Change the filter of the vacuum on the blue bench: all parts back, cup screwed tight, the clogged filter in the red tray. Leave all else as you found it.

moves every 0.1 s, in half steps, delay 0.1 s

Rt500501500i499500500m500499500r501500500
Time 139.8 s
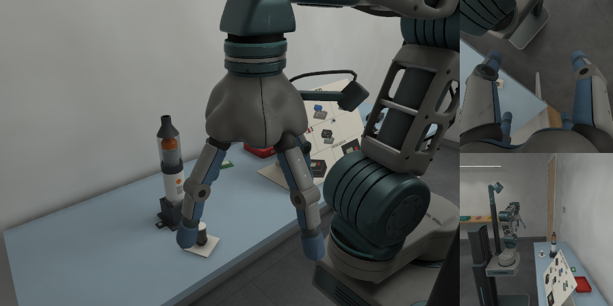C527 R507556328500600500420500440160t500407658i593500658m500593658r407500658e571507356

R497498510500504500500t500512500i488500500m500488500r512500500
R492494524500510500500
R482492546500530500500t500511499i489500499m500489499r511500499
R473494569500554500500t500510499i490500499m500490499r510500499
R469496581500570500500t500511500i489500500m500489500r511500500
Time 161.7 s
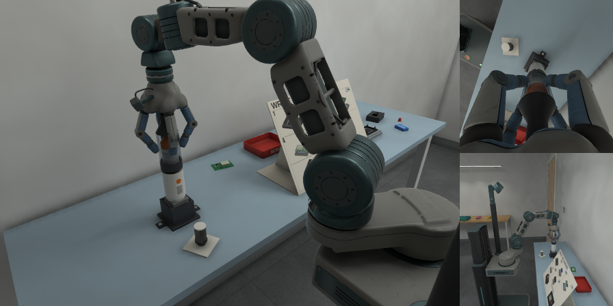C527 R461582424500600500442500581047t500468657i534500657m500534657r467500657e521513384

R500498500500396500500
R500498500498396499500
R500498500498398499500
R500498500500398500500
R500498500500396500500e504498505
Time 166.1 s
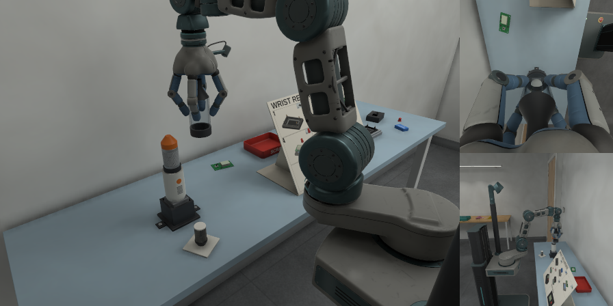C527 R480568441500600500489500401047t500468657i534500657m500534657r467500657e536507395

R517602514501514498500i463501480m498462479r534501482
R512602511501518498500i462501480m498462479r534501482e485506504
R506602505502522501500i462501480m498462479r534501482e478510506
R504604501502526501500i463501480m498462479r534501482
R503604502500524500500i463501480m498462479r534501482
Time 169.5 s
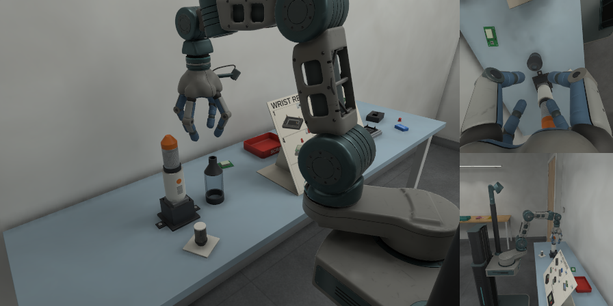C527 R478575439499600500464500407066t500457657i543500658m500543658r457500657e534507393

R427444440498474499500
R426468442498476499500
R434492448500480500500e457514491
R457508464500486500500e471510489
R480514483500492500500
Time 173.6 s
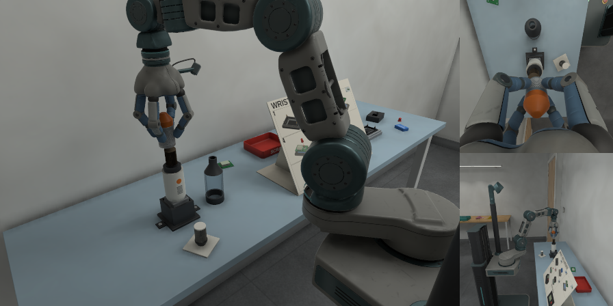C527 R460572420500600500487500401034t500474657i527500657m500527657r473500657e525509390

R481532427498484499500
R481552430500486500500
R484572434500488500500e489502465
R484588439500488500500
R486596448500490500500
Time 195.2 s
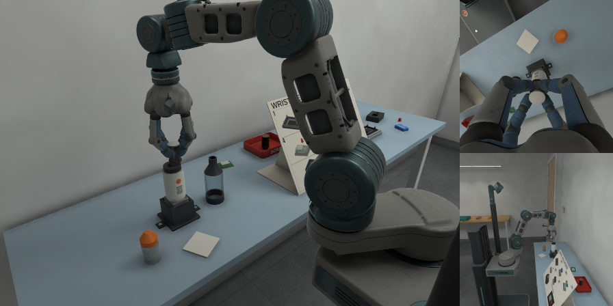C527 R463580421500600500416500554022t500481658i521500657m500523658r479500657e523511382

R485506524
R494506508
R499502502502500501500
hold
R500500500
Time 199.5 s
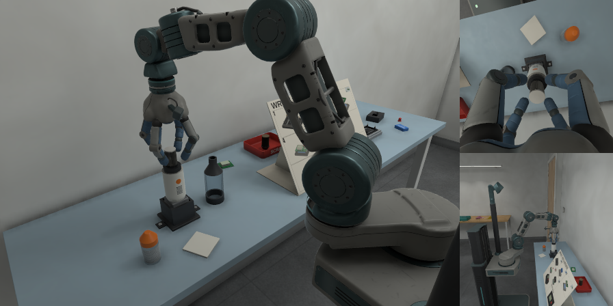C527 R461588424500600500404500529053t500464657i536500657m500536657r464500658e521512385

R500462500500492500500
R503448500500486500500
R501448498500478500500
R496466485500474500500e499500492
R491486469498472499500e497500483
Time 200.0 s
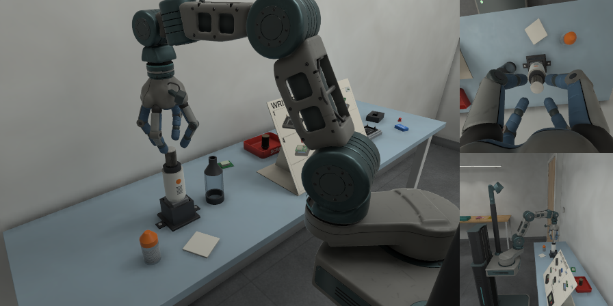C527 R461578424500600500402500519053t500464657i536500657m500536657r464500658e522511385

R483502441498458499500
R479514423500440500500
R479532416500420500500
R480546419500406500500
R481556430500400500500
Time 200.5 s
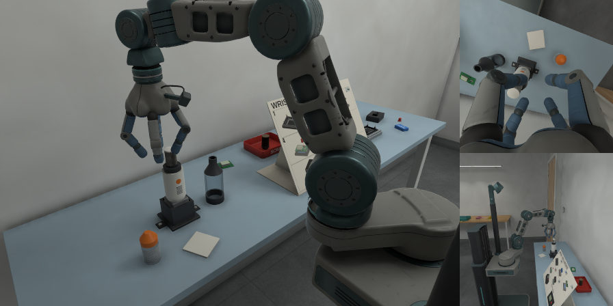C527 R457580408500600500404500471053t500464657i536500657m500536657r464500658e522510378

R482560436500400500500
R484566439500398500500e485506479
R484570444499400502500e481508482
R487574453499410502500
R490576466500424500500
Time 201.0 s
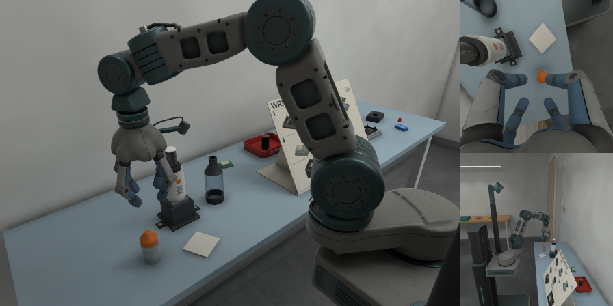C527 R452597391500600500467500406053t500464657i536500657m500536657r464500658e519511372

R497562480500452500500
R499542492499480502500
R501520498
hold
hold
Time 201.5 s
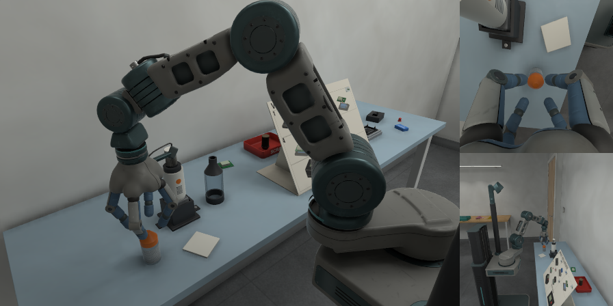C527 R451611386500600499505499400053t500464657i536500657m500536657r464500658e514514372

hold
R499520502
R498544503
R499564504
R500574503
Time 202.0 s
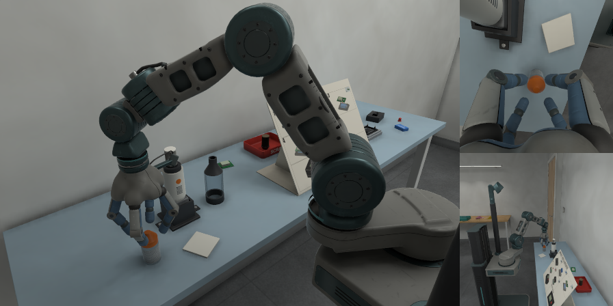C527 R451617386500600499504499400053t500464657i536500657m500536657r464500658e512515373

R500566500
R501548498
R501524498502500501500
R500508500
hold
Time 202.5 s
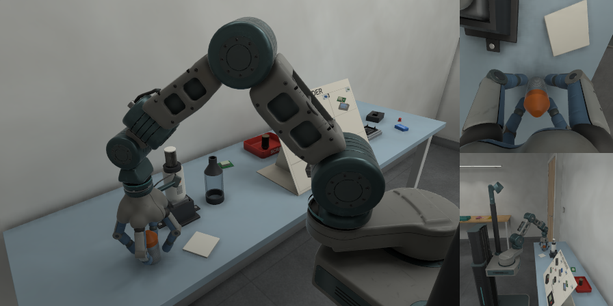C527 R451630386500600500504500400053t500464657i536500657m500536657r464500658e506520375

hold
Rt500504500i496500500m500495500r505500500
hold
Rt500504500i496500500r505500500
Rt500504500i496500500m500495500r505500500
Rt500504500i496500500m500495500r505500500
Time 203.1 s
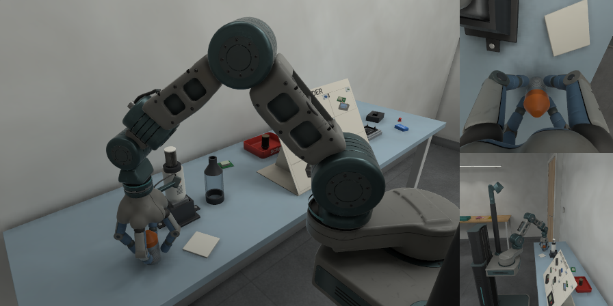C527 R451630386500600500504500400044t500468657i532500657m500531657r469500657e506520374

Rt500504500i496500500r505500500
Rt500504500i496500500m500495500r505500500
Rt500501500i499500500m500498500r502500500
Rt500505498i492500497m500492496r508500496
Rt500509496i485500494m500485493r515500493
R500498500t500512495i482500492m500481491r519500491
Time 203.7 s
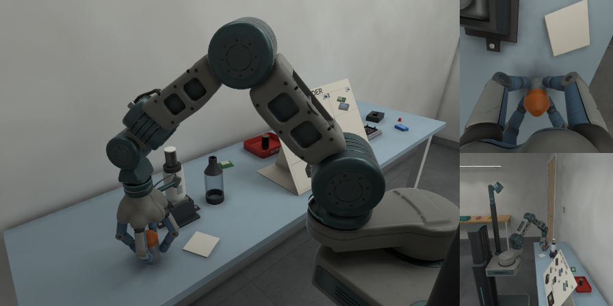C527 R451630386500600500504500400036t500472657i528500657m500527657r473500658e506520374

R502482501t500511495m500482492
R501462506
R505438514500502500500
R506416522500506500500
R508404530500508500500
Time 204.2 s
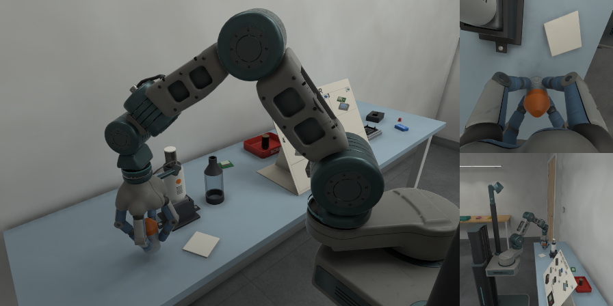C527 R451620388500600500503500400034t500473657i528500657m500526657r474500657e510517374

R509402536498508499500e536480504
R510404537498508499500
R511406540501508498500
R512406545501510498500
R512408545498510499500
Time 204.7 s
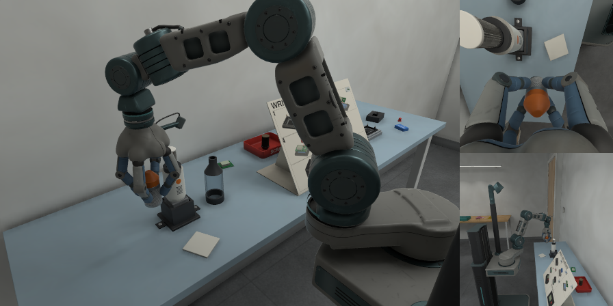C527 R454594398500600500495500400034t500473657i528500657m500526657r474500657e520511376

R514412549498512499500
R515420558500514500500
R517436572500516500500
R522454580500516500500
R521474574500514500500
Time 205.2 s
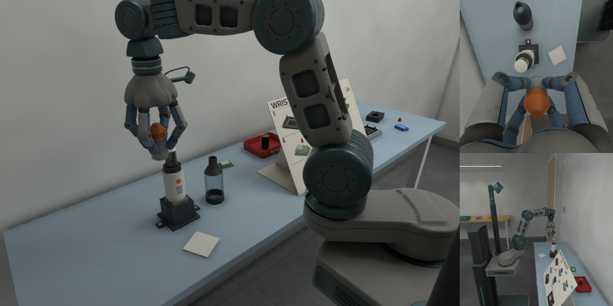C527 R458573414499600500483500402034t500473657i528500657m500526657r474500657e524509383

R515490558501512498500
R508504533501508498500
R502512514500504500500
R502510504500502500500
hold
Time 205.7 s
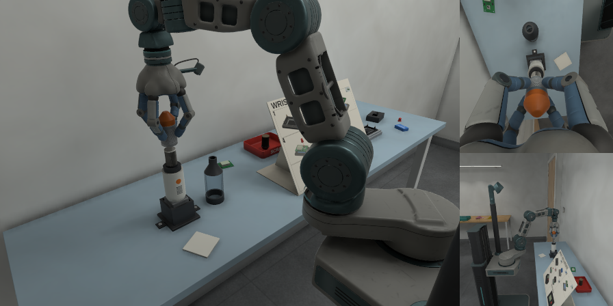C527 R461573424500600500475500403034t500473657i528500657m500526657r474500657e524510389

hold
hold
R498506499
R497514500
R497518500
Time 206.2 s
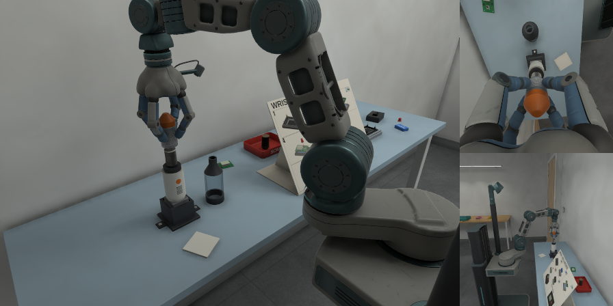C527 R461574424500600500475500403034t500473657i528500657m500526657r474500657e524510389

R499520502
R500530500
R500538500
R500540500
R500538500e495504494
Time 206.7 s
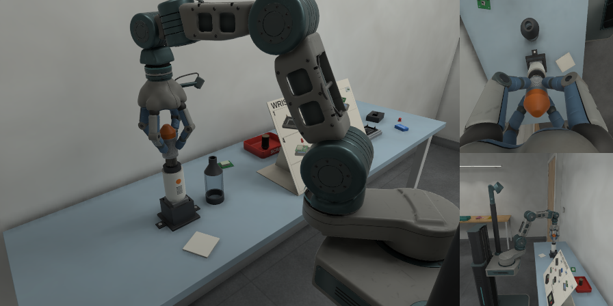C527 R460582424500600500475500403034t500473657i528500657m500526657r474500657e523511389

R500532500
R501522498
R502510501
hold
hold
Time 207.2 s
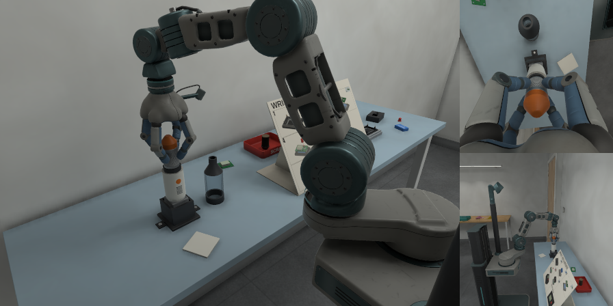C527 R460588424500600500475500403034t500473656i527500657m500526657r474500657e522511389

R500498500t500507497i487500494m500487494r513500494
Rt500502499i496500498m500495498r505500498
Rt500499500i501500500m500501500r499500500
Rt500497500i503500500m500503500r497500500
Rt500495500i505500500m500505500r495500500
Rt500485500i514500500m500516500r484500500
Rt500488500i512500500m500513500r486500500
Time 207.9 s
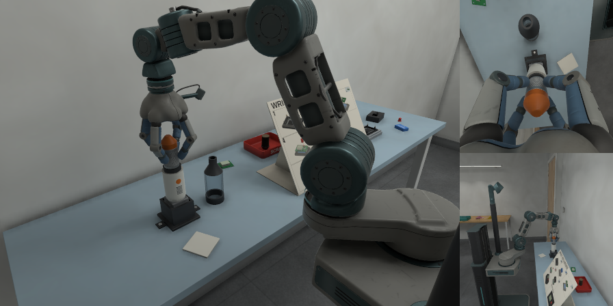C527 R460588424500600500475500403048t500466657i534500657m500533657r467500657e522511389

Rr490500500
Rt500498501i503500500
R500496500
R500482500
R502464501500498500500
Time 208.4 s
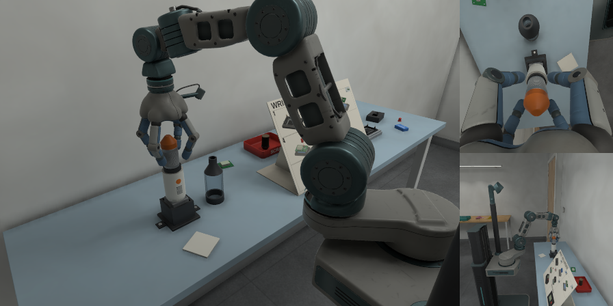C527 R460587424500600500475500403066t500457658i542500657m500542657r458500658e522511389

R502440501500492500500
R500422500500488500500
R500424500
R502438501
R512466511
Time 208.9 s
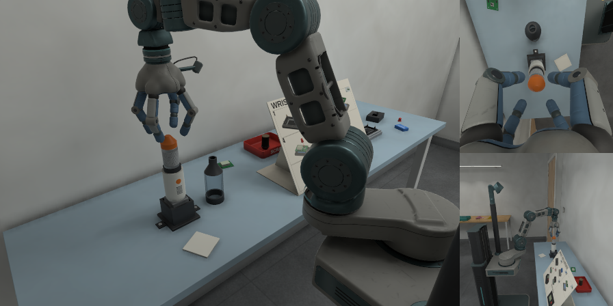C527 R460570424500600500480500402066t500457658i542500657m500542657r458500658e524510389

R525490520498504499500
R546504538500512500500
R563512550500518500500
R570528553500518500500e535488503
R567546554500514500500e529492504
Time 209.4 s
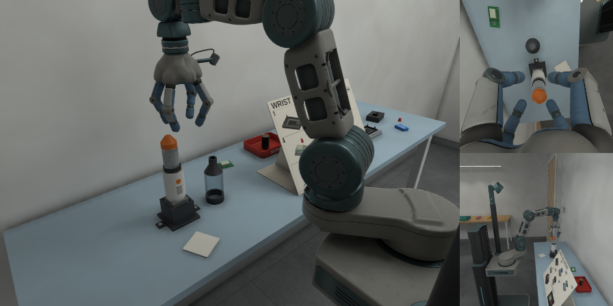C527 R471569433500600500471500404066t500457658i542500657m500542657r458500658e529508391

R558564546500502500500e523494506
R550576541500490500500
R536582529500486500500
R524580518501488498500
R515562511
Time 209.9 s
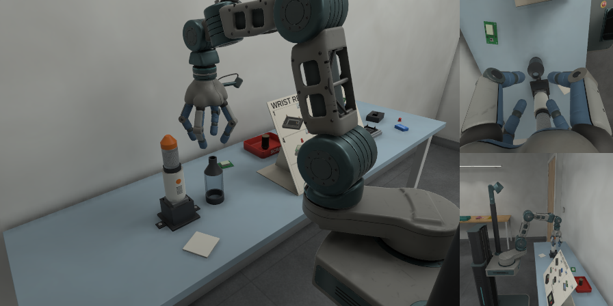C527 R485590444500600499475499403066t500457658i542500657m500542657r458500658e534507395

R505540504
R502518501
hold
hold
hold
R498520499
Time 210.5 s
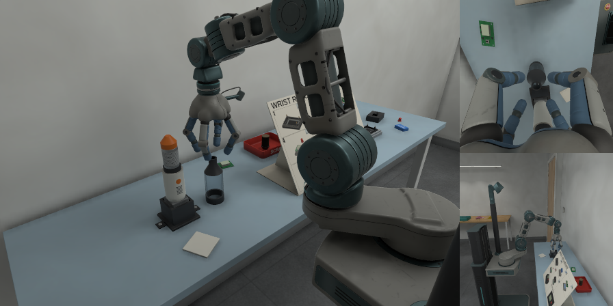C527 R486596445500600500476500403066t500457658i542500657m500542657r458500658e533508396

R500542500
R500562500
R500574500
R500580500
R500576500
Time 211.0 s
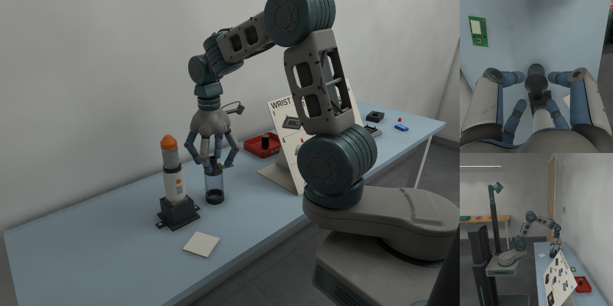C527 R486608445501600500476500403066t500457658i542500657m500542657r458500658e530510399

R500562500
R500546500
R500524500
hold
hold
